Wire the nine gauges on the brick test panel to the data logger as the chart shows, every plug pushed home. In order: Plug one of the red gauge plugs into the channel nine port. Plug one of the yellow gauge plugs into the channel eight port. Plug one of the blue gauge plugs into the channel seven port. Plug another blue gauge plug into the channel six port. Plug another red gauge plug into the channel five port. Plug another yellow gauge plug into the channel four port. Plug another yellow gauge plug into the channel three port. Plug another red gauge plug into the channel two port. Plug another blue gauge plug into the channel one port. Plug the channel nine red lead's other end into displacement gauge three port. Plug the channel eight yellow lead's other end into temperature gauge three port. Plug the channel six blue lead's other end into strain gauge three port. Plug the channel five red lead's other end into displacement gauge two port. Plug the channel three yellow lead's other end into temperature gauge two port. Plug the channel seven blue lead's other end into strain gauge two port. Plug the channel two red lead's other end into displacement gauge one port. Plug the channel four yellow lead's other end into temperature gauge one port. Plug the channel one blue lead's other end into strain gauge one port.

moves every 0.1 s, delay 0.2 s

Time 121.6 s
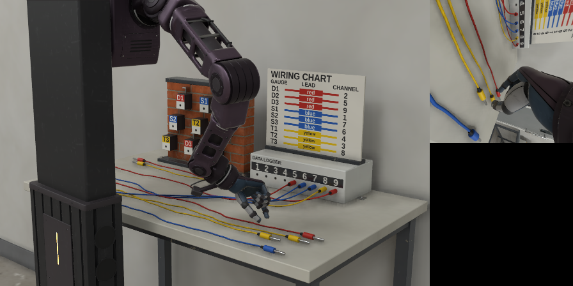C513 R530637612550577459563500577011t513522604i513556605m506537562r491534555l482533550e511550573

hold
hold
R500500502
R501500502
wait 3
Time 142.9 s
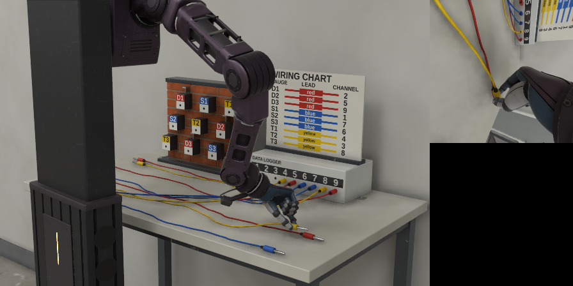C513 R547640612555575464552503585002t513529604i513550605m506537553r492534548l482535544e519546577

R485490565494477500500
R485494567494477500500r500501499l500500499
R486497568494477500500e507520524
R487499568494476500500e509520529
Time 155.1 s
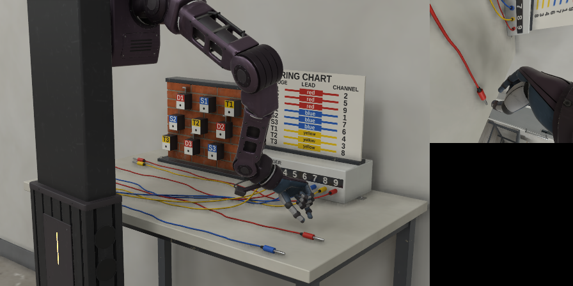C513 R556637612549577459564500577011t513522604i513556605m505536562r492534555l482533550e523544579

R500500502
hold
hold
R500499501
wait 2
R503509499
R505517497
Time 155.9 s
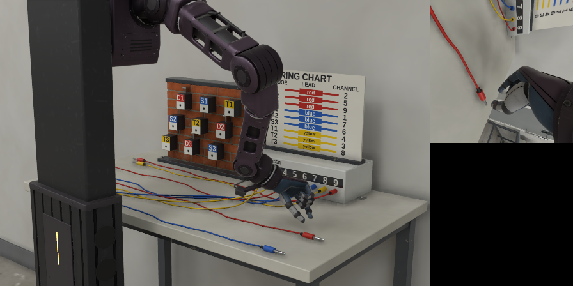C513 R556637613550577459564500577011t513522604i513556605m505536562r492534555l482533550e523544579

R505522497
R503520498
R501517500
R500512500
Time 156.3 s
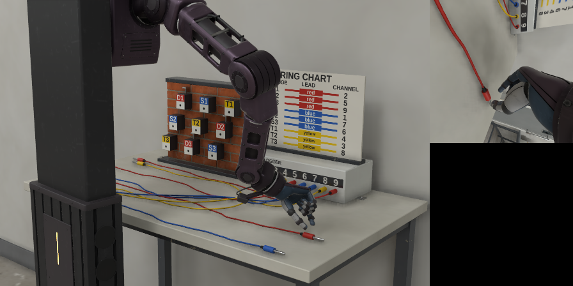C513 R558642611550576459564500577011t513522604i513556605m505536562r492534555l482533550e522548581

R499507501
hold
hold
Rt500504500i500497500
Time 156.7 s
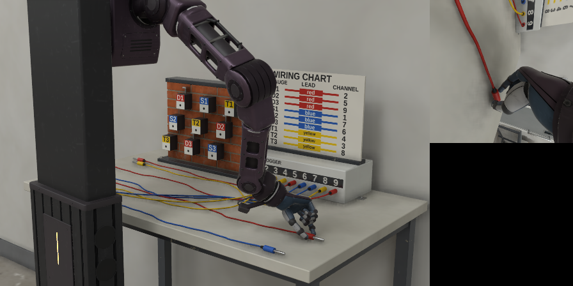C513 R558648611550577459564500577011t513522604i513556605m505536562r492534555l482533550e520552583

hold
Rt500504500i500497500
Rt500503500i500497500
Rt500503500i500497500
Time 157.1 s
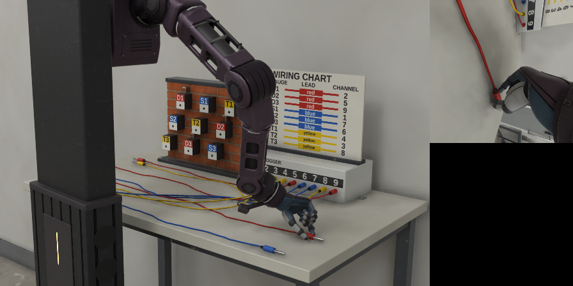C513 R558648611550577459564500577008t513525604i513554605m505536562r492534555l482533550e520552583

Rt500503500i500497500
Rt500499500i500499500
Rt500504499i500496499m500500499
Rt501509497i502491497m500500497r500500498l500500498
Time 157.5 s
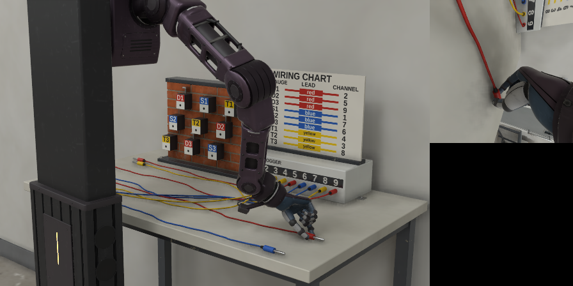C513 R558648611550577459564500577004t513528604i513552605m505536562r492534555l482533550e520552583

Rt501513496i502488496l501500498
Rm500500497r500500498
Rt501512496m500500497r500500498l501500498
Ri502489496r500500498
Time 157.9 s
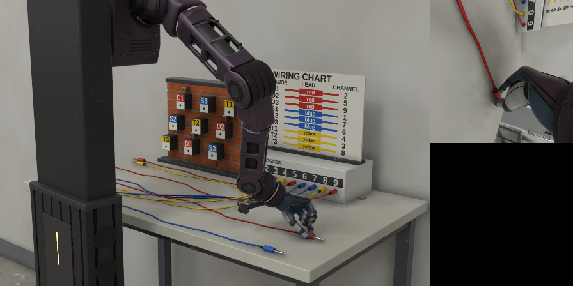C513 R558648611550577459564500577002t513529604i513550605m505537560r492534554l482533548e520552583

Rm500500497r500500498l500500498
Rr500500498l500500498
hold
R499497501t501513496i501488496m500500498r500500498l500500498e504497501
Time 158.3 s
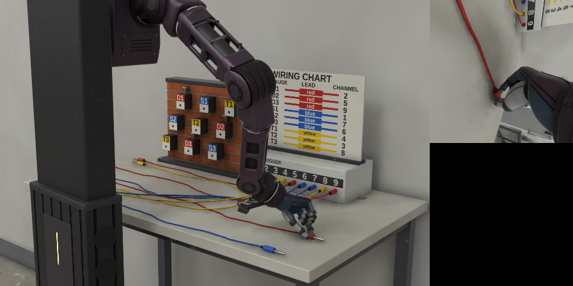C513 R558648611550577459564500577002t513529604i514550605m505537556r492534551l482533546e520552583

R499491502
R497484506499496500500t502513496m500500498r500500498l500501499
R493479514497489500500
R487477525496482500500t501508497i501491497m500501499r500501498l500501499
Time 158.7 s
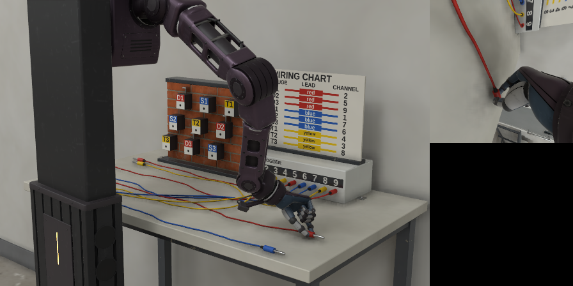C513 R558646612550577459564500577002t513529604i513551605m506537554r492534549l482533544e521551583

R482477537495479500500t501504499i501495499r500501499
R479481546495479500500t500506498i501494498r500501500
R477485553495479500500t500508497i501492497r499501500
R477490556495478500500t501510497i502490497
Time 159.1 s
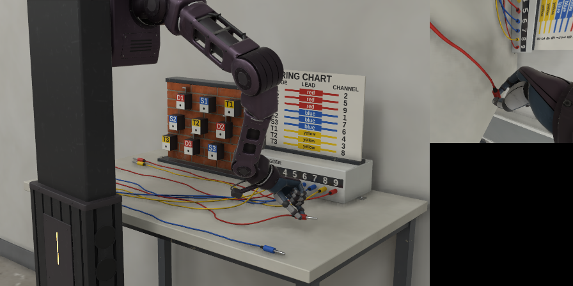C513 R553637622558574467545504589003t513529604i513551605m506538553r492535548l482535543e524545581

R477493557495478500500t502511496i502490496r500501499
R478496557496478500500t502512496i502488496e505515519
R478498557496479500500t502513496e506516522
R479500558496479500500t501513496l500501500e506517526
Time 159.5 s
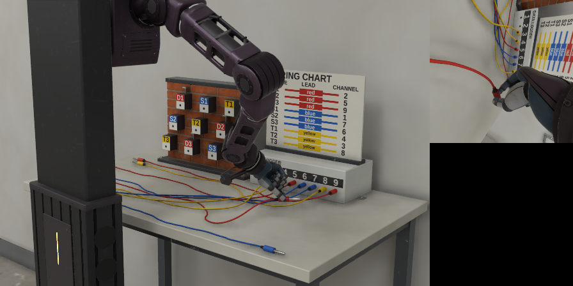C513 R544633643566572480518511598002t513529604i514550605m506538553r491536547l482535543e525548584

R479501558495478500500
R481503559495478500500
R482504559495478500500
R484505559495479501500
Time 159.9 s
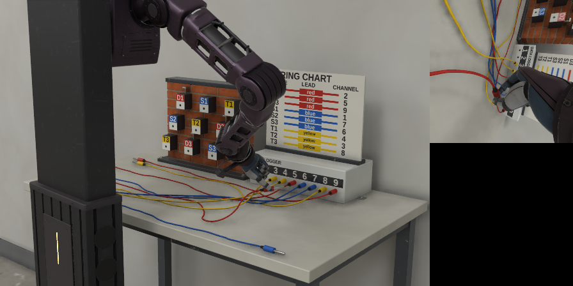C513 R536633665570571495490517598002t513529604i513551605m506538553r492536547l482535543e526555594

R486506559495479501500
R489508557495479501500e511506548
R493509554496478500500e512501549
R498509547496478500500
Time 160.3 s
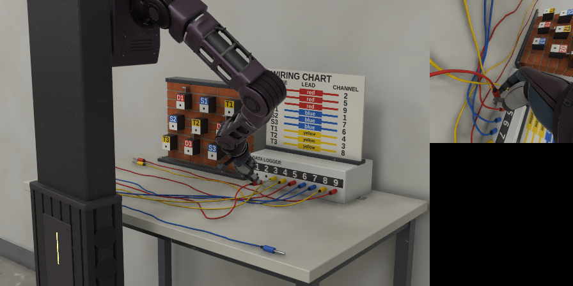C513 R529636688569572510463523590002t513529604i513551605m506538553r492536547l482535543e528561609

R502509539495478500500
R504508530495479501500
R506506520495479501500
R506503511496483501500
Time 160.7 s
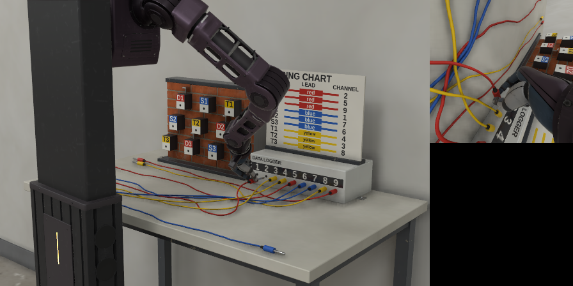C513 R528640706564572525439529574002t513530604i513551605m506538553r492536547l482535543e532560627

R504501505
R501500501499497500500t501510496i501489496
R498500500t501506498i501494498
Rt501504499i501495499l500499501
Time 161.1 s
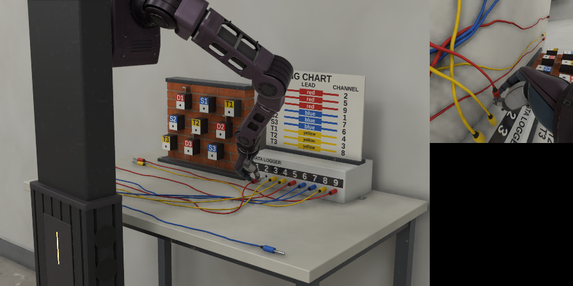C513 R531641711558574534426531560002t513530604i513551605m506538553r492536547l482535543e536554637

Rm500500501r500500501
hold
Rm500500502l501500501
R498500499t500507498i500494498r500499501
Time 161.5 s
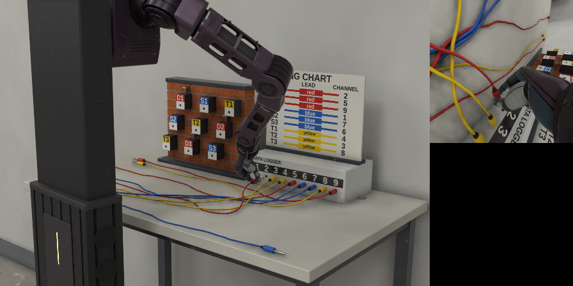C513 R530641711558574534426531560003t513528604i513551605m506538554r492536548l481535544e536554637

hold
hold
hold
hold
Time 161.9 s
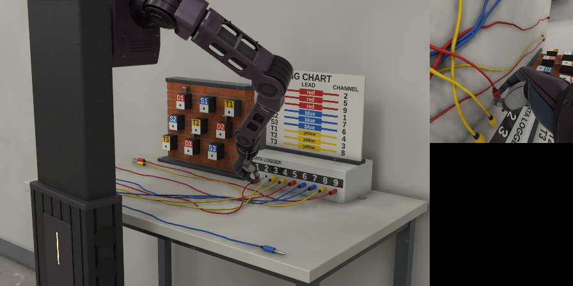C513 R530641710558574534426531560003t513528604i513551605m506538555r492535549l482535544e536554637

R499499501
R500498502
R502498504500501500500
R503498505500502500500
R503498506
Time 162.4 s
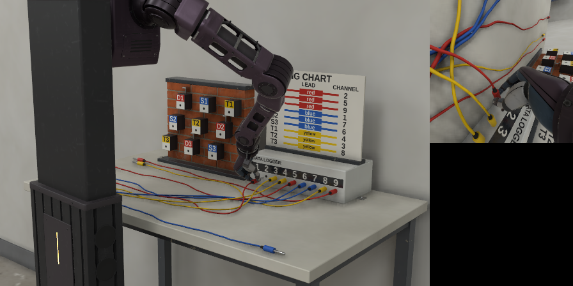C513 R530641711558574534426531560003t513528604i513551605m506538555r492535549l482535544e536554637

R503498506
R503499505
R503499505
R503499505
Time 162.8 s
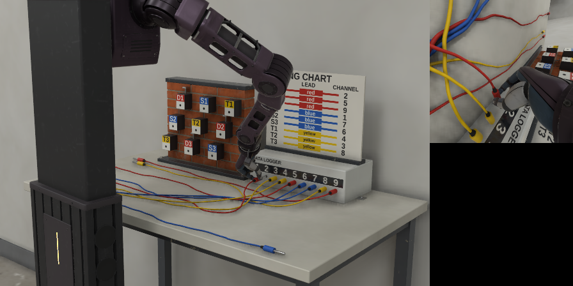C513 R532640713559574533427531561003t513528604i513551605m506538555r492535549l482535544e536554639

R503499505
hold
hold
hold
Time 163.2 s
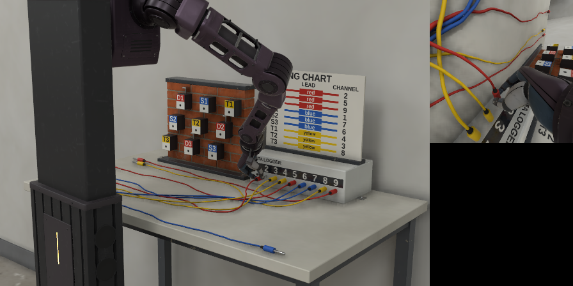C513 R533640715559574533427531561003t513528604i513551605m506538555r492535549l482535544e536553641

R501500502t501508498i501492498
R502500504500501500500t502512496i502489496m500500499r500501499
R504500506i502488496l500500499
R505499506t502512496m500500498
R505499506t501513496i502487496r499500499
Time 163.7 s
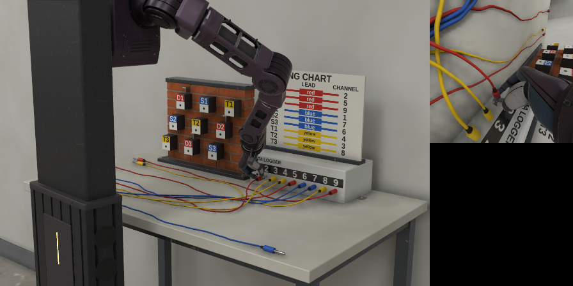C513 R534640715559574533427531561002t513529604i513550605m506538555r492535549l482535544e536553642

R506499507t500516494i502485494
R505500506500500499500t500518493i503483493
Rt500520492i504480491
Rt500522490i504479490r500501499
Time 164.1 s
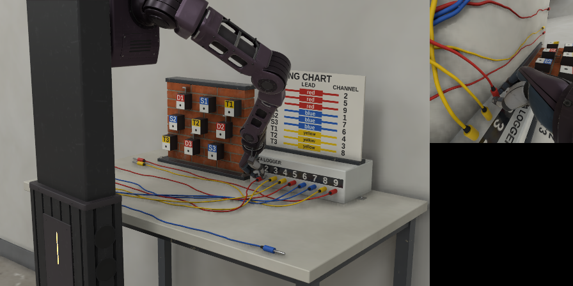C513 R535640717559574532427531561001t515530604i513549605m506538553r491536548l482535543e536552644

Rt500525488i505477488
hold
Rt502514494i503486493
R502503499t502512495i502488494m500500501r500499501
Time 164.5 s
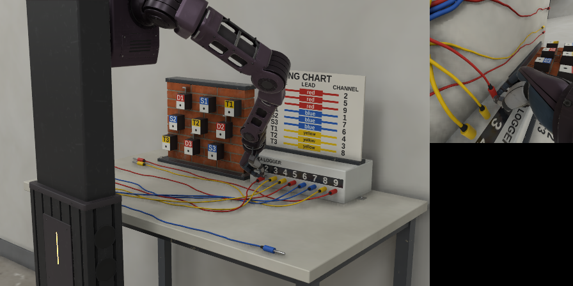C513 R535639718559574533427531561000t513535602i514545604m506538553r491536547l482535543e536552645

R499502497t502503499i501496498m500500502r500498502l500500502
R497501497t500492502i499506501m500499506r500499504l500499503
Rt501488502i499509502m500499505r500499505l501498505
R498501498t501487502i499510502l501499504
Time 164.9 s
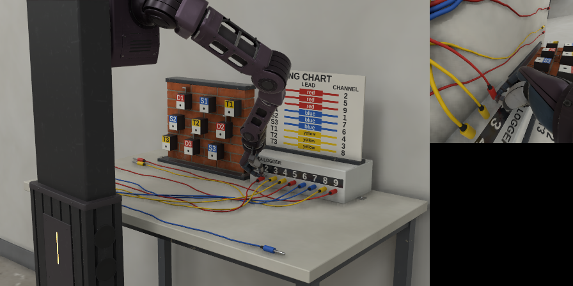C513 R535639717559574533427531561000t512535602i514546603m506537554r491535548l482535544e536552644

Rt501490501i499507501m500500502l500499503
R497502498t500496500r500500502
R496506494501498499500t500499500i500501500m499500502l500500501
R496507493t500506500i500495500m499500503r500500502
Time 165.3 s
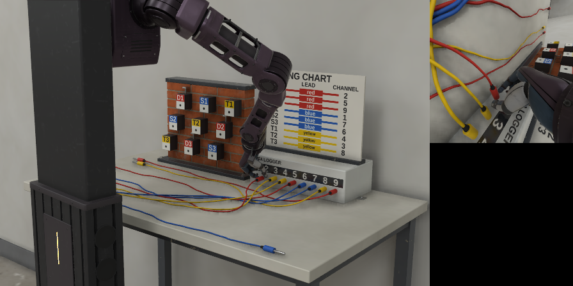C513 R535640717559574532428531562012t513522604i513556605m506537559r491534553l482533549e536552643

R497504495501499499500t500505500
Rt500505500i500494500
Rt500504500i501494500
R499500500i501494500
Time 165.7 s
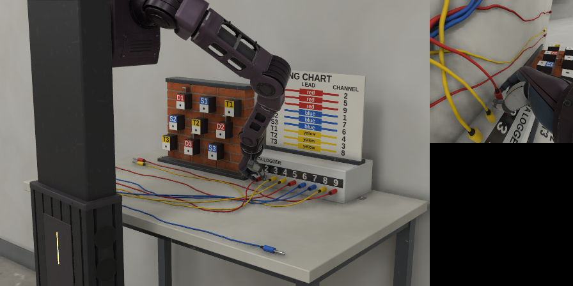C513 R534642715559573534427531561006t513526604i513553606m505536562r491534555l482533550e535555641

Rt500500499i500497499
Rt501510497i502489496m500500499r500500499
Rt502520492i503480491m500500497r500500498l501500498
Rt503526489i505476488
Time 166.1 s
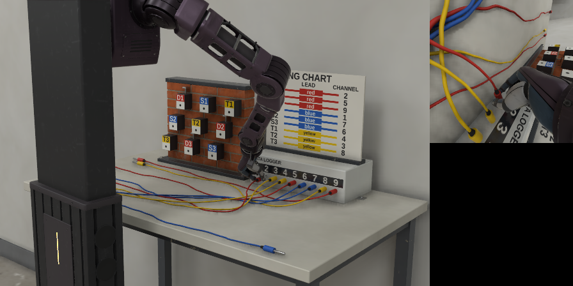C513 R534642715559573534427531561004t513526604i513549606m505537562r491534555l482533550e535555640

Ri503476487m500500497r500500498
Rt502511496i500489495m501500497r500500498l501500498
Rt502505499i500496499r500500498
Rt502508497i501493497m500500497r500500498l500500498
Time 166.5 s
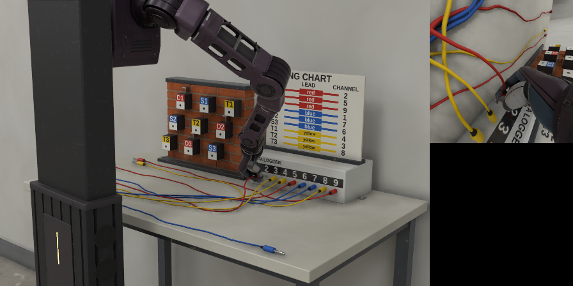C513 R534642714559573534427531561000t512535602i515541603m505537559r491534553l482533548e535555640

Rt502511496i502490495r500500498l500500498
Rt503513494i503487493m500500497r500500498
Rt503515493i503485492r500500498l500500498
Rt503518492i503483491m500500498r500501498l500501498
Rt503518491i504483490m500501498
Rt503519491i503482490r500501499
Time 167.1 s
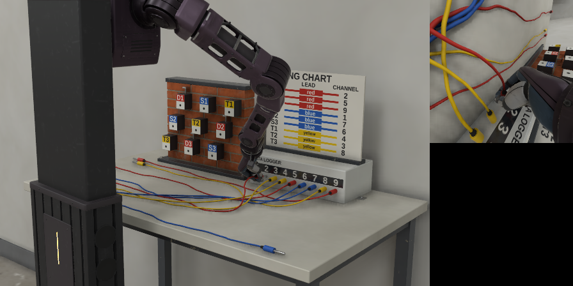C513 R534642714560573534427531561000t512535602i515541603m506537554r492534549l482533544e535555640

R498496500t503520491r500501499l500501499
Ri504481489
R499496501t504520490
R499496502i504480489r500501499
R501496504
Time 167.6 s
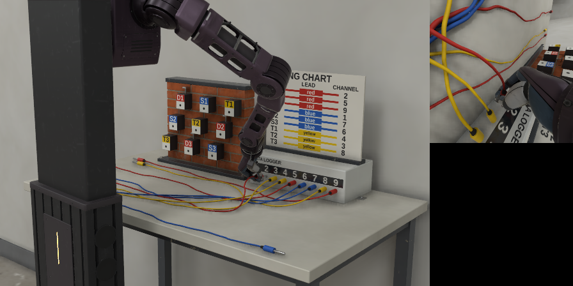C513 R534642714560573534427531561000t512535603i515541603m505538553r492535547l482535543e535555640

R502496505
R503496506
R504496507
R506496508
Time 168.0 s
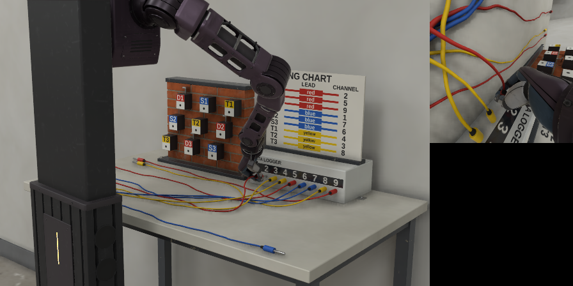C513 R534642714559573534427531561000t513535602i515541604m505538552r492536547l482535542e535555641

R506496508
hold
R504495506
Rt500519491i504479488
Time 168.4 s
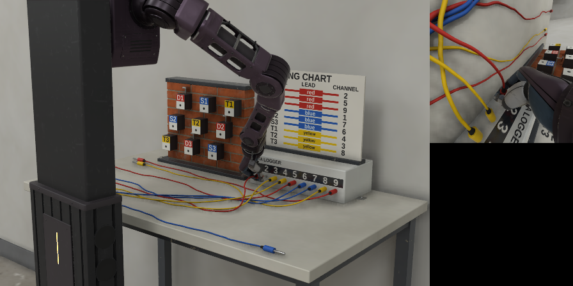C513 R535642715559573534427531560000t516536602i514542604m505538552r492536547l482535542e535555642

hold
R503496505t500514494i503484492
R500498502t499505498i500494498
R498500498t499499500i499501500
R497500498t500497500i500502500
Rt500495500i500504499
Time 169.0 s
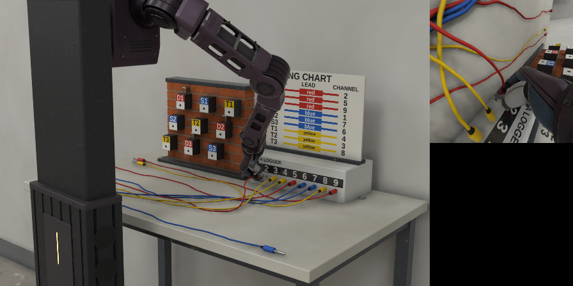C513 R535642715560573534427531561000t516535603i514543605m505538552r492536547l482535542e535555642

R498500499t499491501i499511500m500499504r500499504l500499501
R498500498t497490501i498514500r500499503l500499504
R496499497i498510501m500499506r500498506
R495498496t498495501i499503501m500500504r500500503l501499505
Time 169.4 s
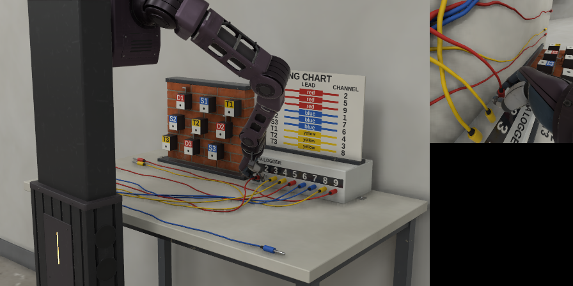C513 R534642715560573534427531561003t515528603i514551604m506537555r492536549l482534543e535555641

R496498497m500501503r499501503
Rm500501503r500500502l500499503
R498499500
Rl500500501
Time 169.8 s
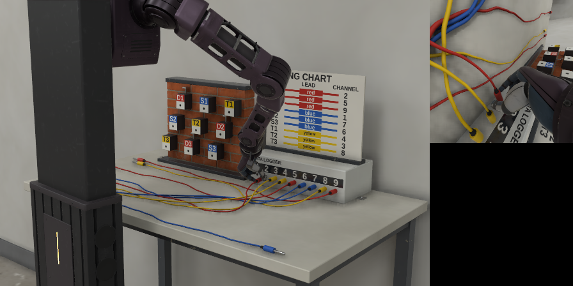C513 R533642714560573534427531561013t513522604i512558606m506537559r492535553l482533548e535555640

Rm500500501r500499501
Rt499501500i500499500
R498500499500499500500
R497500498t500505500i501494500m500499501r500500501
Ri501494500
Rt500504500i500494500
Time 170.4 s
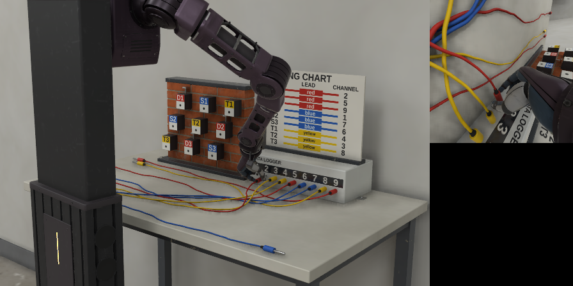C513 R533642714559573535427531560012t512522604i512557606m506537562r492534555l482533550e535555640

Rt500504500i501494500
Rt500504500i501494500
Rt500504499i501494498
Rt501514495i502485494m500500498r500500498l500500499
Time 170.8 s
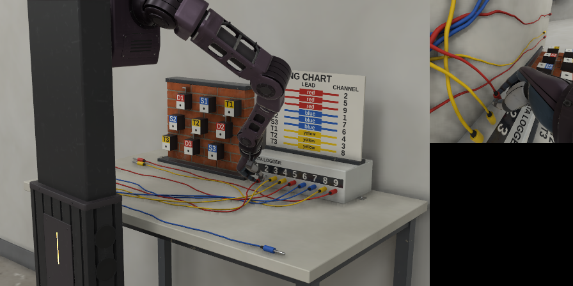C513 R533642713559573535426531560004t513527605i513550606m506536563r492534556l482533550e535555639

Rt502523490i504477488m500500497l501500498
Rt503526488i505475487r500500497
Ri505474487m500500497l501500498
Rt504525489m500500497r500500498l500500498
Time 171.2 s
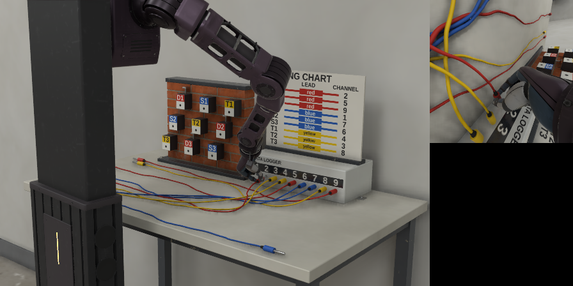C513 R533642713559573535426531560002t512528604i513548605m506536560r492534554l482533548e535555639

Rr500500498l500500498
Rm500500497r500500498l500500498
hold
Rm500500497r500500498l500501498
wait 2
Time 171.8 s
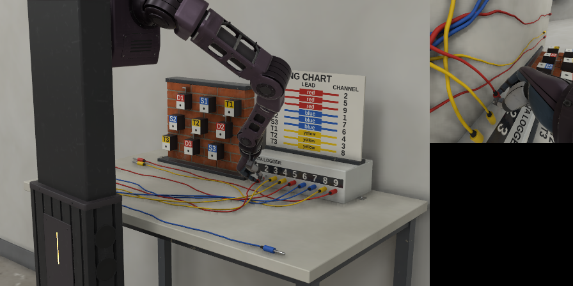C513 R533642713559573535426531560001t513528604i514548606m506536555r492534550l482533545e535555639

R499498500m500501499r500501498l500501499
R499497500
hold
R500498501
R501499503m500500499r499501499l500501499
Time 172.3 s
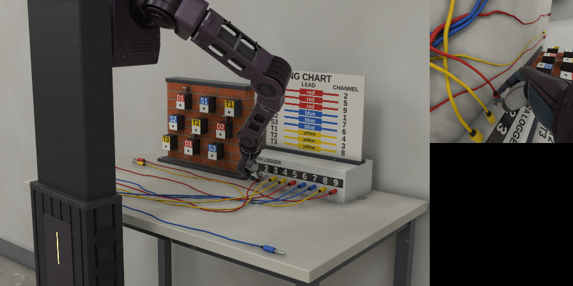C513 R533641713559573535426531560002t513528604i514548606m506537553r492534548l482534543e535555639

R503499505
R506499508
R508499509
R510500510
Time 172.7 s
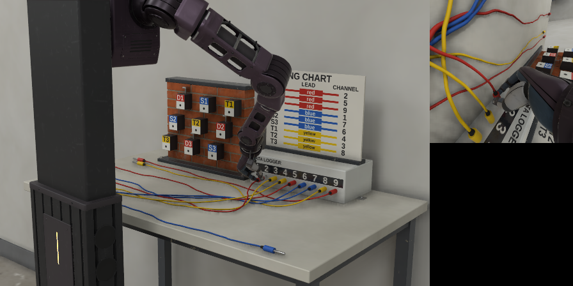C513 R533641714559573535426531560002t514528604i514548606m506537553r491535547l482535542e535554640

R509500509
hold
hold
R506501504
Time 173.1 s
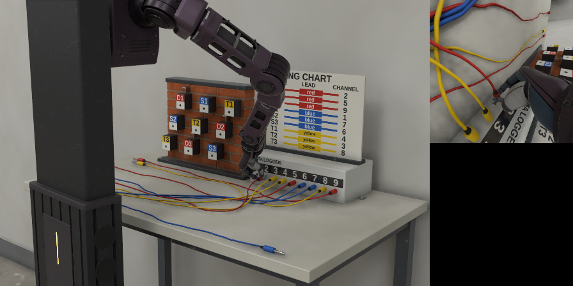C513 R534641716559573535426531560002t515528604i514548606m506537552r491535547l482535542e535554642

hold
R505501504t501520492i503480491r500501500
R501500501t500507498i501493498r500501500
R498500499t500499500i500501500r500499500
R497500498t500497500i500503500r500499500
Rt500495500i499504500
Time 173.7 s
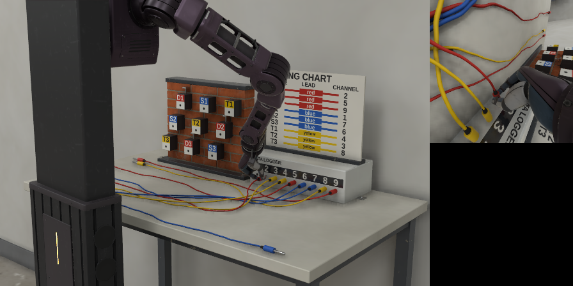C513 R534641716559573535426531560002t515528604i514549606m506537552r491536547l482535542e535554642

Rt500495500i499505499m500499504r500499503l500499503
Rt499498500m500498506l501497503
R496500497i499502500m500499505r500499506l500499504
R494500494t499501500l500499502
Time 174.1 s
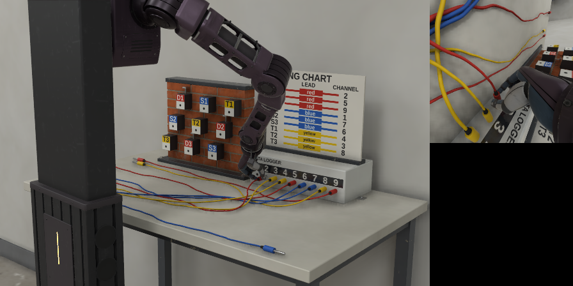C513 R534641715559573535426531560009t514523604i513553606m506537553r492535548l482535543e535554641

R492500492t499501500m499500502
R492500492r500500502l500500501
R494500494m500500502r500500502l500500501
Rm500500502
